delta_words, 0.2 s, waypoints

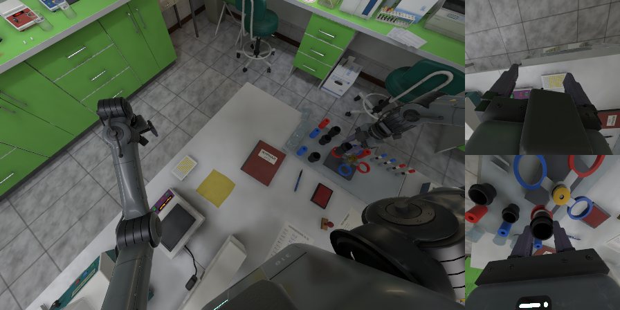R 537 654 297, -18 98 -3, 10 -1 -99, 41. L -379 586 305, -16 98 7, 84 10 53, 94. Camera 814, 0 93 36, 100 0 0

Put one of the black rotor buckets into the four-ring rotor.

R left 1 down 5 away 1 tipaway 0 close 9 L right 0
